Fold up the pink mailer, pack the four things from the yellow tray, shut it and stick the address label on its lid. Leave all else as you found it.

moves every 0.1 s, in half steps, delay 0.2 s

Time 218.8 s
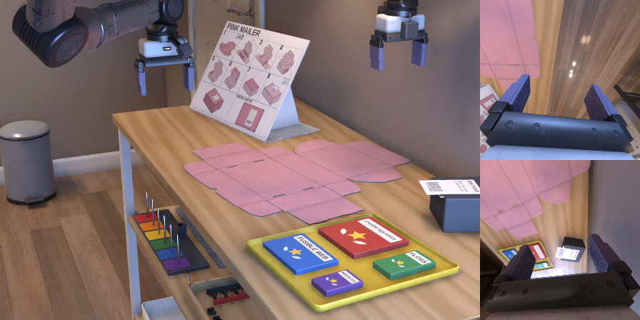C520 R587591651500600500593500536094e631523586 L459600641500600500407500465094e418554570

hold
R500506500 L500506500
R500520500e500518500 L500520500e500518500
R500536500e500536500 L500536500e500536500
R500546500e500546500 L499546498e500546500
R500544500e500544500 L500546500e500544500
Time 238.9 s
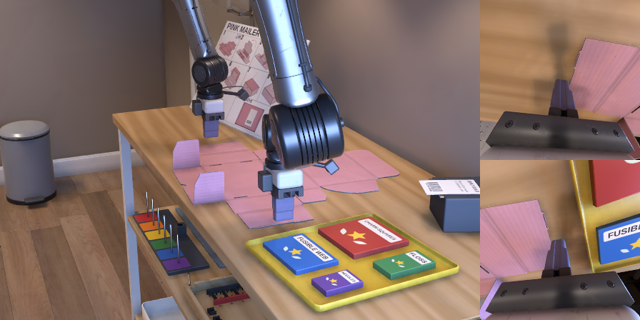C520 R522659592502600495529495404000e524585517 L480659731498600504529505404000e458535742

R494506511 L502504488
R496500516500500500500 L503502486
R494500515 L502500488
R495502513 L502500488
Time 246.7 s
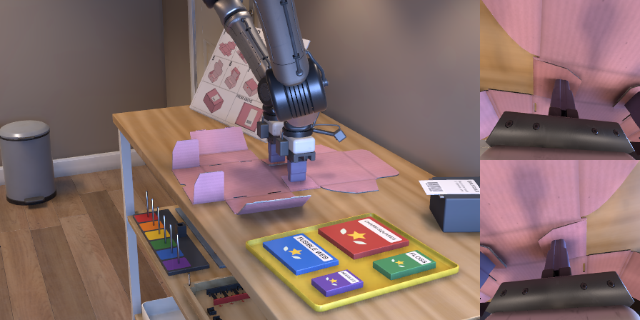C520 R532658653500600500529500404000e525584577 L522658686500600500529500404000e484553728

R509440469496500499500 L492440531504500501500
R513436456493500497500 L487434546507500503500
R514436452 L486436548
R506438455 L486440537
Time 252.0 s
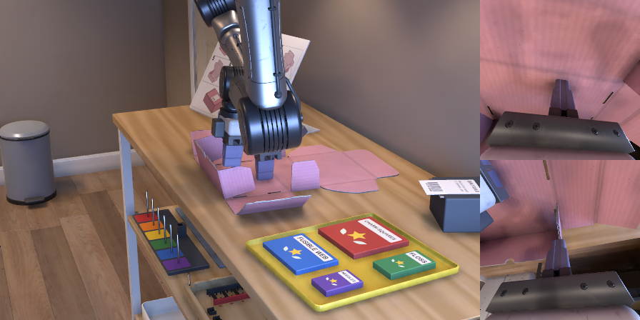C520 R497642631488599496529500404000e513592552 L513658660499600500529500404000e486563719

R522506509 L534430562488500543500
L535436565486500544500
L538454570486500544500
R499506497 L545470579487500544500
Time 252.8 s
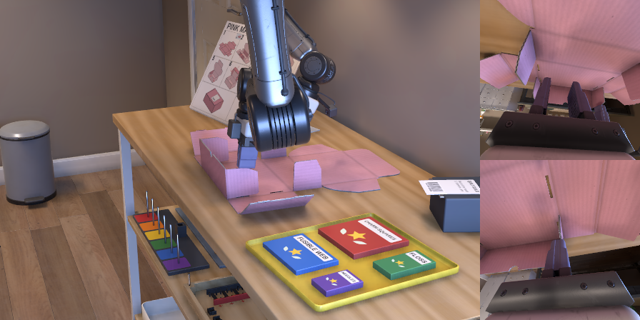C520 R502642633487599496529500404000e515591553 L529639689443580483529500404032e501547725

L505510549493500525500
L500504517498500510500
hold
hold
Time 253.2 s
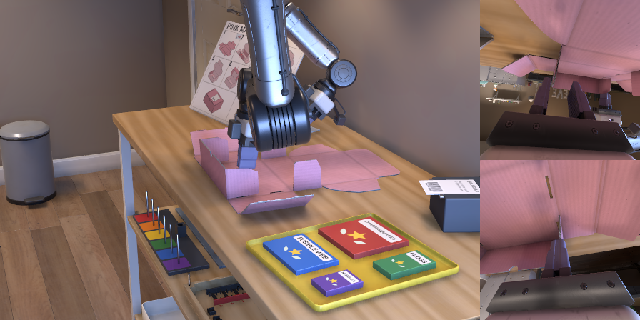C520 R502642633487599496529500404000e515591553 L531640700429567478529499404032e507551718

R499504497
hold
L494506498
L484516496
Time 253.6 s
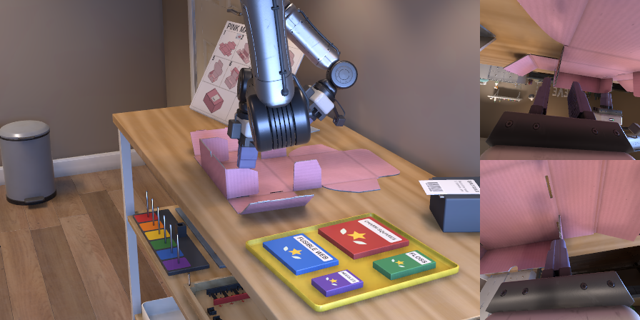C520 R502642633487599496529500404000e515591553 L531641700429567478529500404032e507552717

L474524495
L472526494
L472528494
L474526495500498500500
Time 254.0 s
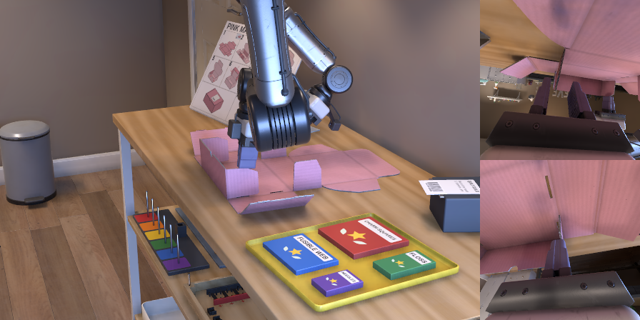C520 R502642633487599496529500404000e515591553 L527645699429567478529500404032e505554717

L478522496500498500468
L488512498
Le504496501
hold
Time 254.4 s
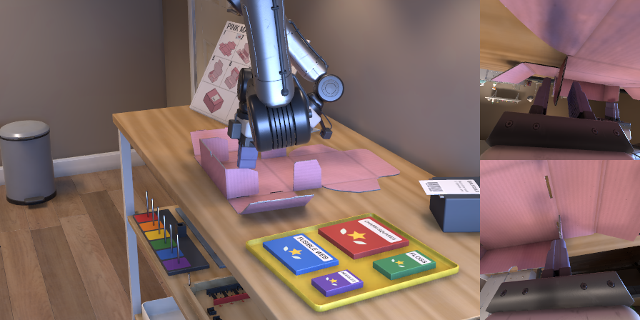C520 R502642633487599496529500404000e515591553 L522649698429567478530500405032e503556716

hold
hold
hold
hold
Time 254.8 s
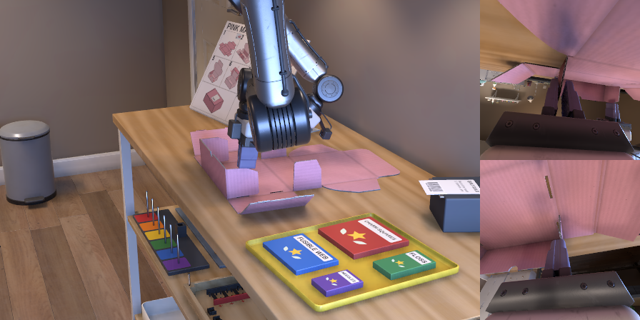C520 R502642633487599496529500404000e515591553 L523649698429567478530500405003e504556717

hold
hold
L496498500504500491500
L488492498511500470500
L478488496515500454500
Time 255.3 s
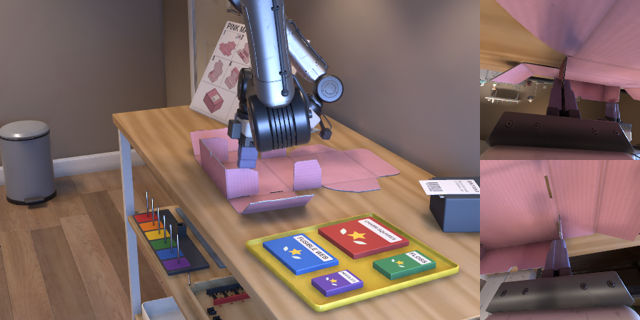C520 R502642633487599496529500404000e515591553 L522649698430568478530500405002e503555718

L474488495515500448500
L472490494515500448500
L469492492515500448500
L467494492515500448500
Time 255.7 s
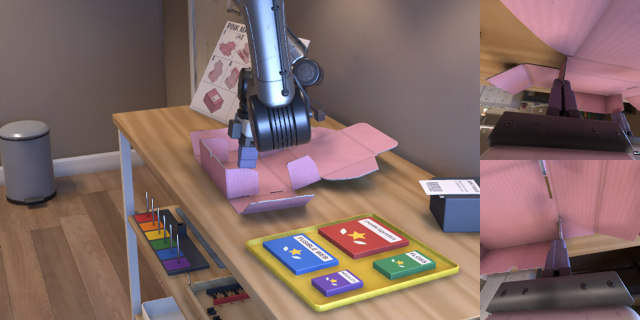C520 R502642633487599496529500404000e515591553 L518646697458590488530500404002e489545732

L467498490515500448500
L467500490515500448500
L468504490515500450500
L468508490515502450500
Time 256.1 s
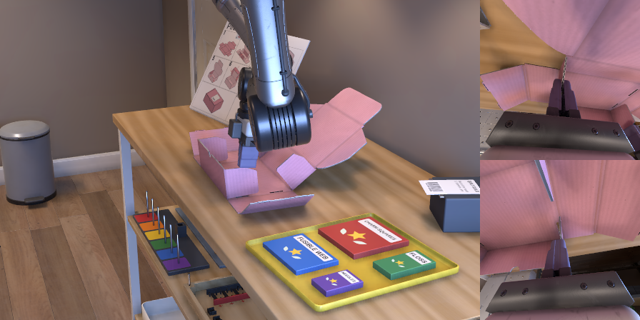C520 R502642633487599496529500404000e516591554 L511644695500600500530500405002e473541738

L469510491515502450500
L469514491515500450500
L469518491516500453500
L471520491516500453500
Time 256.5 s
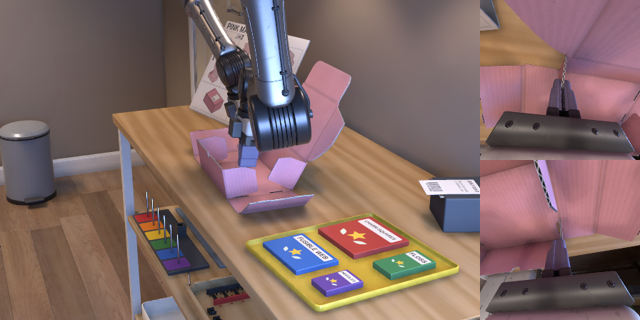C520 R502642633487599496529500404000e516591554 L506645693534594510530500405002e457545737

L472524494515500454500e458538469
L477520493512500464500
L484514496505500482500
hold
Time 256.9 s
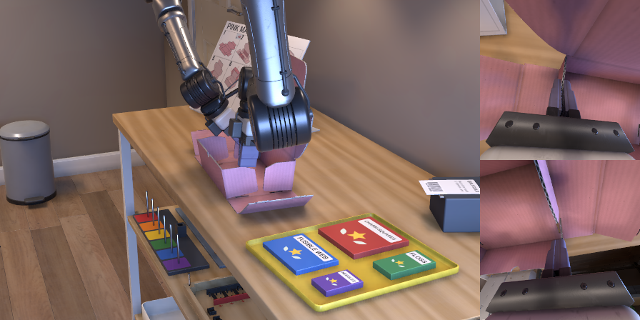C520 R502642633487599496529500404000e516591553 L502647692562576519530500404002e447552732

hold
R494496493
R498486489500500500540
R517480460501500498540
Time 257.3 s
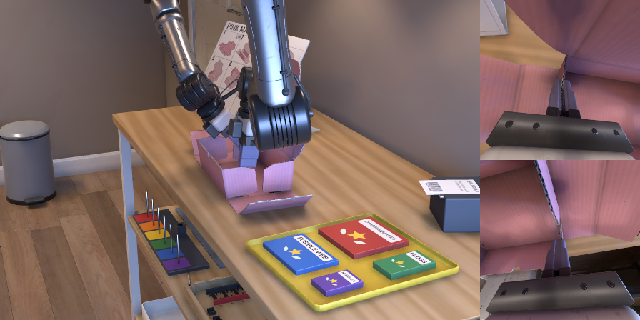C520 R502642633487599496529500404000e515591553 L501647692562576519529500404002e447552732

R538482427502500494540e532496427
R548488407500500494540
R548494407500500494540
R544500406503500493540
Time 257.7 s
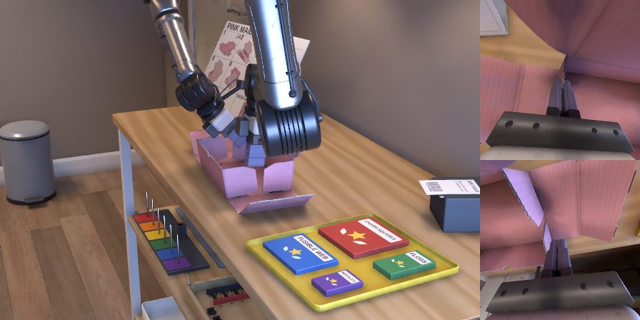C520 R510638621490599497529500404009e521590540 L501647692562576519529500404002e447552732

R543508403503500493540
R541512402500500494533e525470407
R541518409500500494500e524468415
R531542428503500493500e511476438
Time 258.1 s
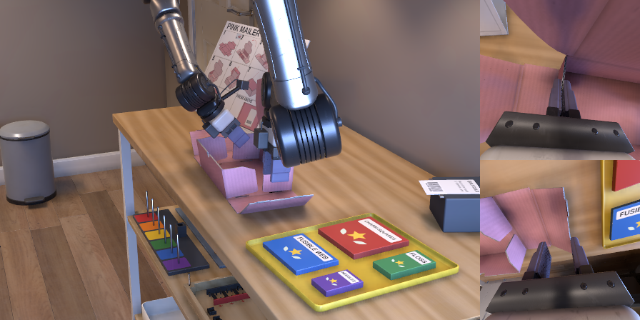C520 R519639601495600499529500404045e526585520 L501647692562576519529500404002e447552732

R518564453503500493500e500488466
R505548476e496496488
hold
hold
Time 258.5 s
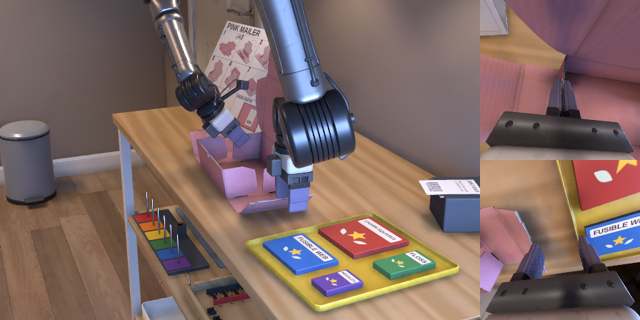C520 R525649590500600501529501404060e527582511 L501647692562576519529500404002e447552732

R499500497
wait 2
R495500496
R494500493
R494502493
hold
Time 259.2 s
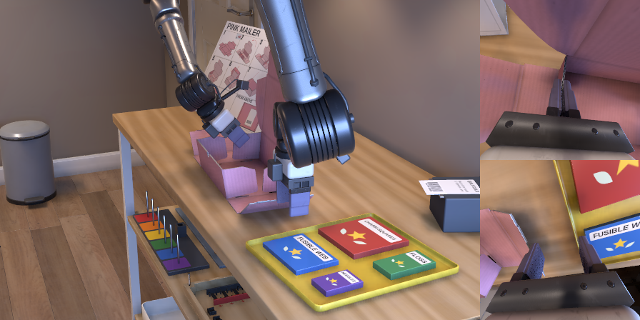C520 R524649590500600501529501404060e526582510 L501647692562576519529500404002e447552732

hold
R494512511
R489522524
R486508531
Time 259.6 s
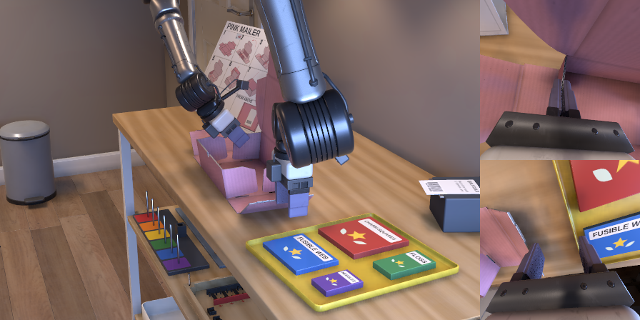C520 R524649590500600500529500404060e526582511 L501647692562576519529500404002e447552732

R487486534
R482482547504500501500
R480490552510500502500
R483508545518500505500
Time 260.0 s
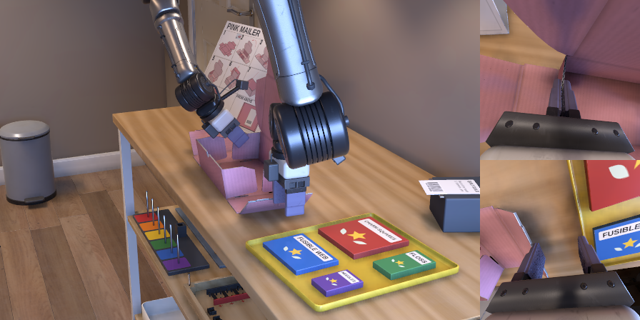C520 R522649596499600501530501405059e525585517 L501647692562576519530500405002e447552732

R486520537525500507500
R486532531531500509500
R487536527534500511500
R488512532534500511500e501496487
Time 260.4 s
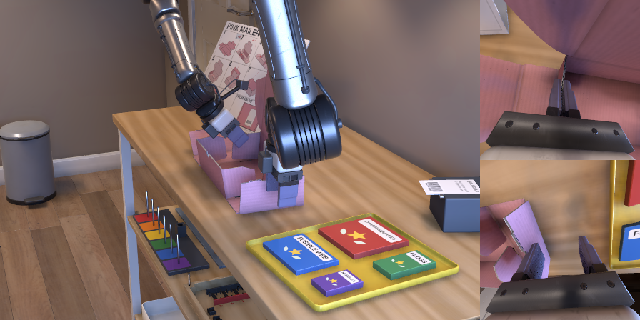C520 R519649606495598517529517406060e523586518 L501647692562576519530500405002e447552732

R487480536536502512500e505494487
R485470546536502512500e503496493
R483472551536500512500
R479474561537500510500
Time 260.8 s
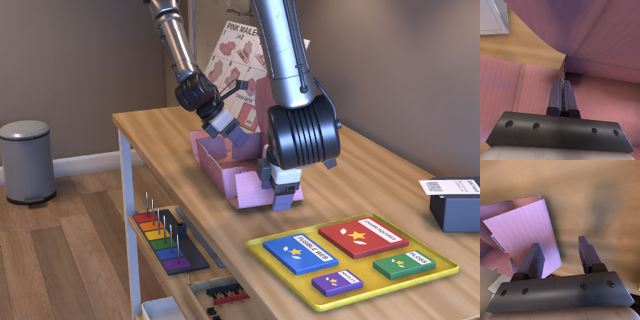C520 R516650615486589544526546415060e523585516 L501647692562576519530500405002e447552732

R478476562534500511497
R479480554524500509500
R484482547511500504492
R483486540496500499500
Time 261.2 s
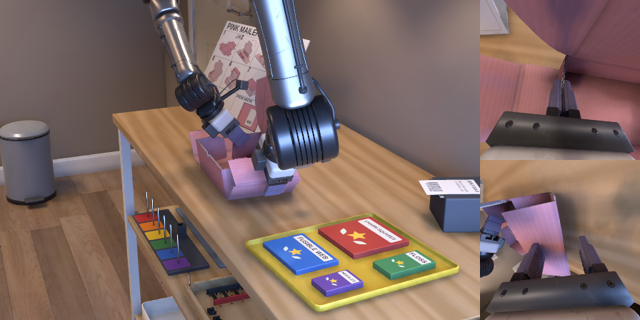C520 R512644628480574564522567429060e522586520 L501647692562576519530500405002e447552732

R486488537485500494491
R486494537475500493500
R488500532467500490494
R493508519464500488500e493510564
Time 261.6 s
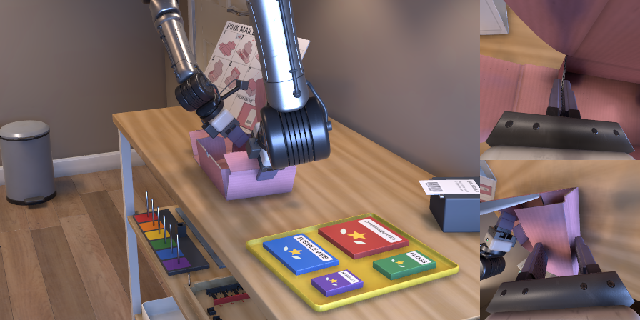C520 R510642636482578559523562425048e519589530 L501647692562576519530500404002e447552732

R496516505464500488493e500506558
R499526497464500488500
R499534497464500488485
R500542496462500488500
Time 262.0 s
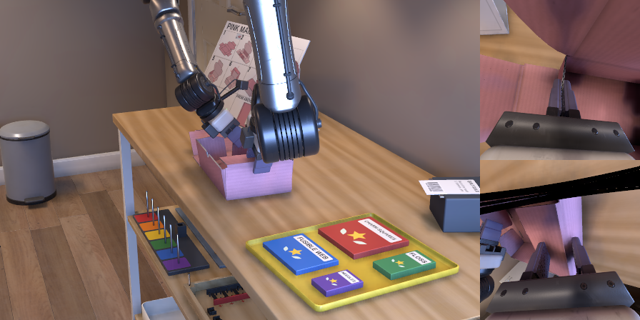C520 R509643639489592537527539412037e517591542 L501647692562576519530500405002e447552732

R499552491462500488490
R501568487459500489490
R498500499504500501475 L498500499500500500500
hold
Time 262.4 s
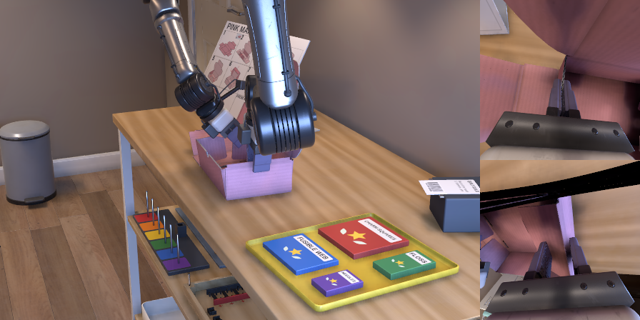C520 R509644639495599516529517406033e516591552 L501647692562576519530500405002e447552732

R497502501
hold
hold
hold
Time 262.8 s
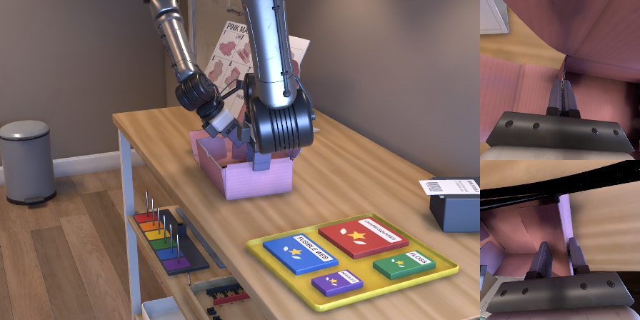C520 R509643639494598521529522407030e516592548 L501647692561577519530500405002e447551732

hold
hold
hold
hold
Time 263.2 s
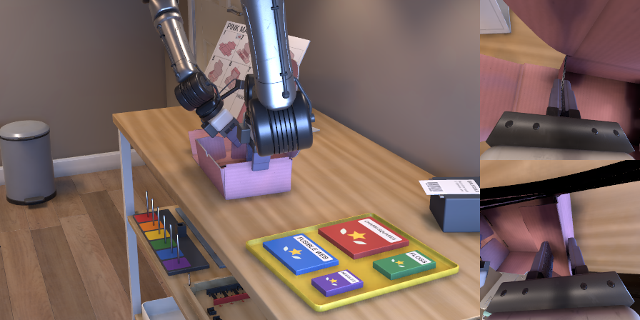C520 R508643639494598521529521407028e516591548 L500647693561576520530500405002e447551732

hold
hold
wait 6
R501504498513500505522 L501504496
R501502496529500509532 L501508496
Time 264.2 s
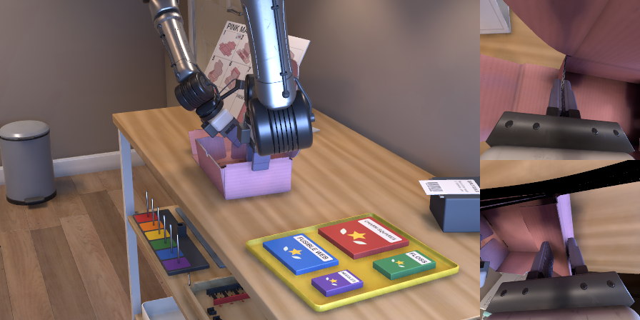C520 R509643639494598520529521407028e516591548 L500647693561576520530500405002e447551732

R501500496534500511500e507496449
R499500502534500511500
R499496502531500509500
R499494504525502507500 L500508494
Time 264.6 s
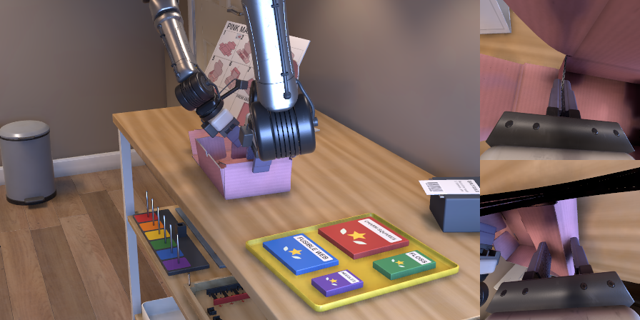C520 R508643640486588545526547416049e517591539 L500647693561577519530500405002e447551732

R499492508516502504500
R497494507
R498496506
hold
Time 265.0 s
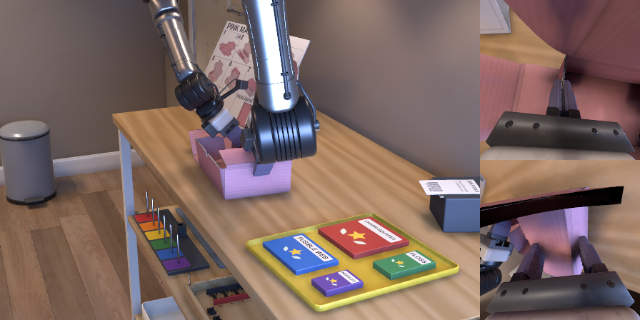C520 R508642641484583553524555420060e516590536 L500647693561577519530500405002e447551732

hold
R498504499493498497494
R496508499484498496500
R496510499481498495500
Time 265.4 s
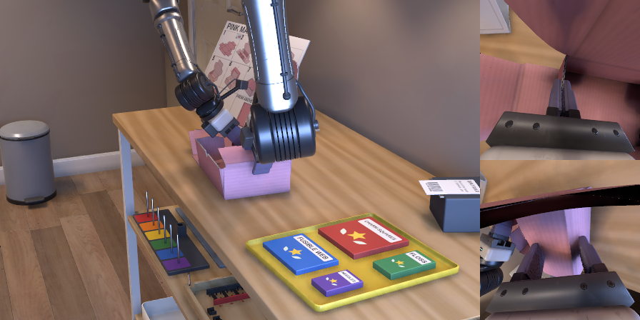C520 R508642642485585551525553419060e516591537 L500647693561577519530500405002e447551732

R494512498479498494500
R494514500473498492494e502502539
R496518499467498490489
R496518499465498491500
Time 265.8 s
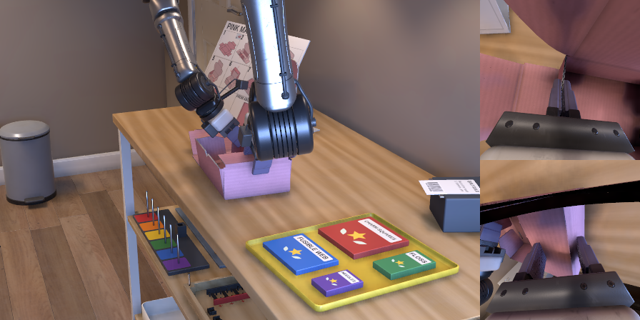C520 R508644641489593536528537412049e516591543 L500647693561577520530500405002e447551732

R496520499467500492493
R497520497469500491500
R497524497471498491490
R498532493475498493489
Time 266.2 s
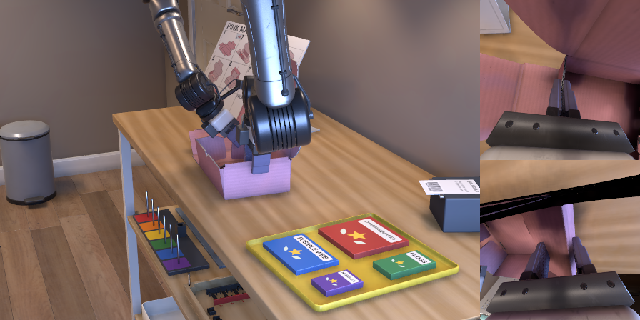C520 R508645641496599513529514405041e515591554 L500647693561576520530500405002e447551732

R499540491481498493481
R501548487485498494500
R502554484487498495468
R498500499500500500500 L498500499500500500500
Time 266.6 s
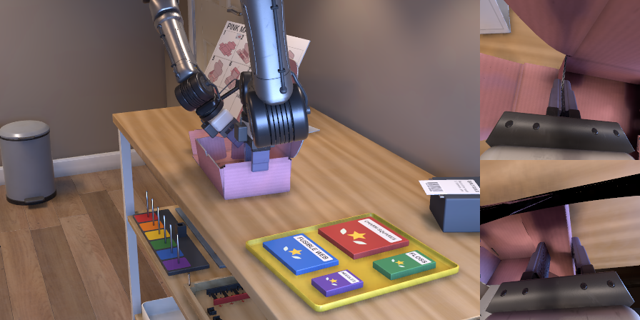C520 R508645641498600505530505405039e515590557 L500647692561576520531500405002e447551732

hold
R497502501498500499510
hold
hold
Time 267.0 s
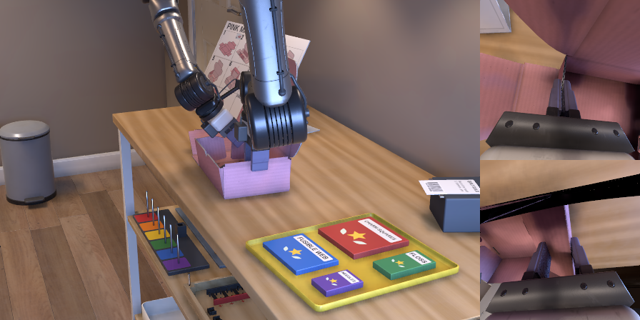C520 R508645641497600507529507405037e514591556 L500647693561577520531500405002e446551732

hold
R500502500496500499496
hold
hold
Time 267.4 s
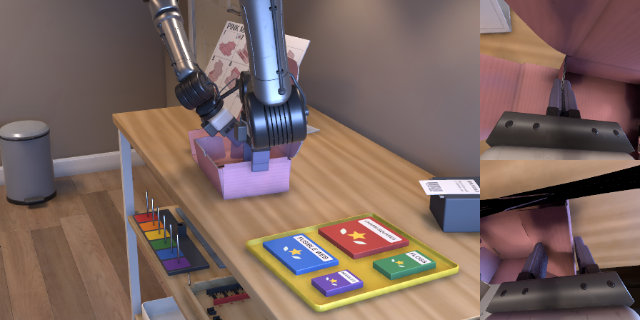C520 R508645641498600506529506405048e514591557 L500647693561577520531500405002e447551732

hold
hold
hold
R501500498514498503516
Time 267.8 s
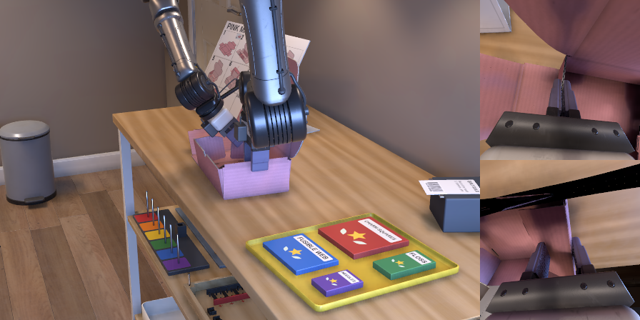C520 R508645641498600505529505404040e514591557 L500647693560577520531500405002e447551732

R501496496525498507529
R500496496529498509500
R499496502527500508500
R497496507523500507500e505498474
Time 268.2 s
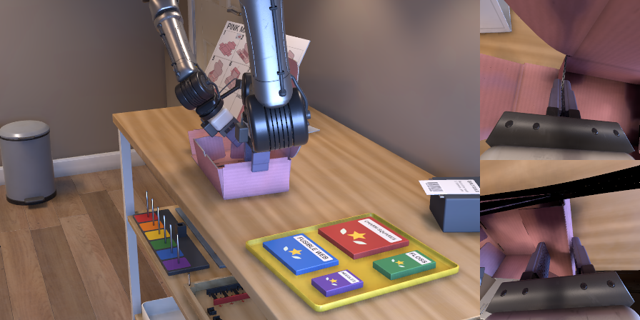C520 R508644640494598519530520407047e515591550 L500647693560577520531500405002e447551732

R496494511516500504500
R498496512507500503500
R496498511
hold
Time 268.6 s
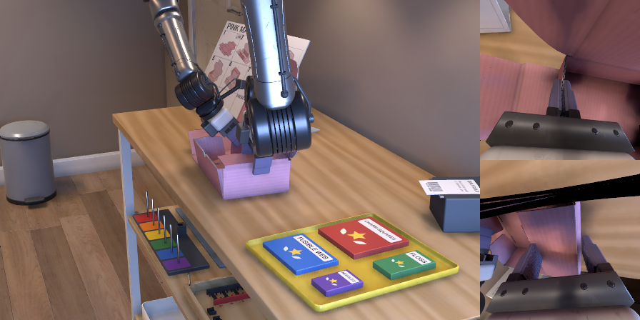C520 R507643642490595530529532410069e515591547 L500647693560577519531500405002e447551732

hold
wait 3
R502500501
hold
hold
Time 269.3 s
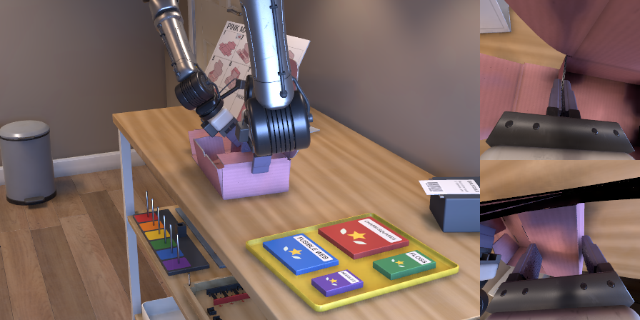C520 R507643643490595531529532410069e515591548 L500647693560577520531500405002e447551732

hold
R501510498489500496496
R499518497476500491492
R499520497468500488500
R502518494468500490490
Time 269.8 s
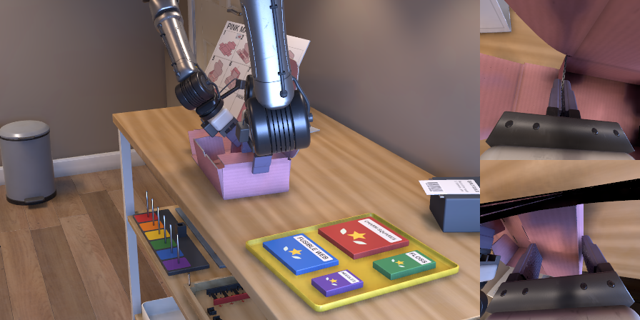C520 R507644643492596525529526408069e515591551 L500647692560577519531500405002e447551732

R503518493471500491500
R501518492479500494496
R501518492489500496500
R503516493
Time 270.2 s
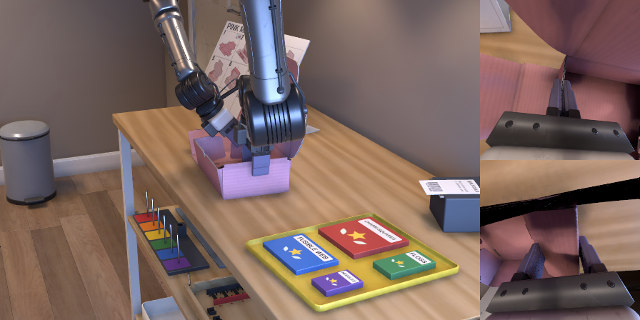C520 R507648642499600504530504405056e513590560 L500647692560577519531500405002e447551732

R502512494
hold
hold
hold
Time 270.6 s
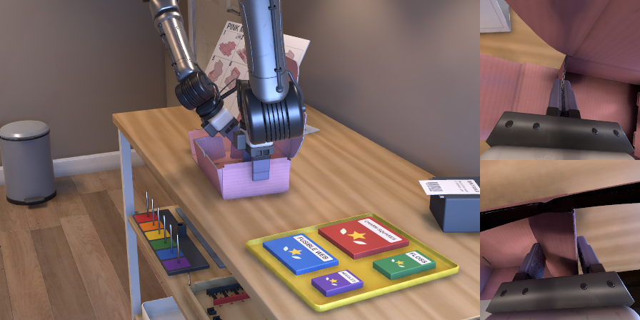C520 R508650641500600501530501405056e513590560 L500647692560577519531500405002e447551732

R501510496500500500489
R503520493498502499478
R502524488498502499500
R503524486498500499467
R506524479
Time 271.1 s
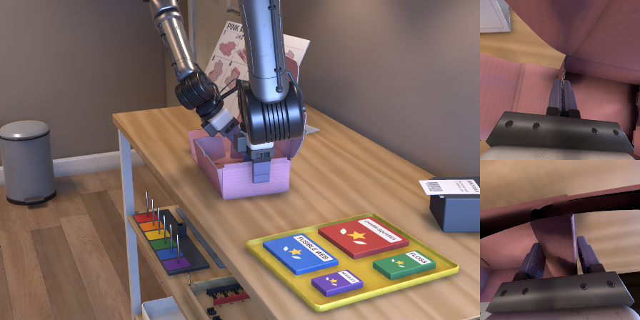C520 R508652641500600501529501404052e513590560 L500647692560577519530500405002e447551732

R507524477498500499490
R505524474496500499490
R505522474496500499490e510502491
R505524476496500499490
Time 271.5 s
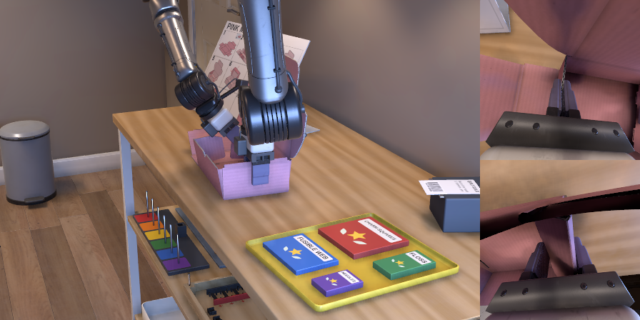C520 R508653640500600503529503404041e513590559 L500647692561577519530500405002e447551732

R504526478496498500490
R504530478494500500490
R503534480494500498490
R505534482494500498490
